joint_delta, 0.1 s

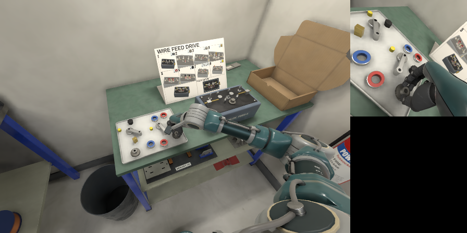R joints 34 57 -48 116 38 -66 41, 510 -185 878, -1 0 -100, 98 18 -1, 14, tips 15 31 125, 24 60 126, 6 59 126, -10 40 66, -21 39 60. Torso joints 721. Camera 127 -33 1441, 63 -24 -74, -36 -93 0

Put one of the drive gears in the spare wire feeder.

R500500500500500500500486t500503499i500498499m500496500r500500500l500500500
